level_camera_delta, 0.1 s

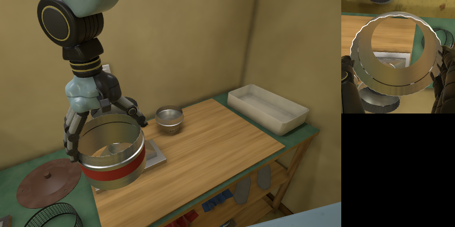R -181 330 391, 0 100 0, -87 0 -49, 152, tips 0 -101 171, 30 88 178, 0 93 175, -30 87 178. Camera 709, -2 57 82, 100 4 0

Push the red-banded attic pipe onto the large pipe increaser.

R498446517499500499500t500524509i500484505m500494502r500481505
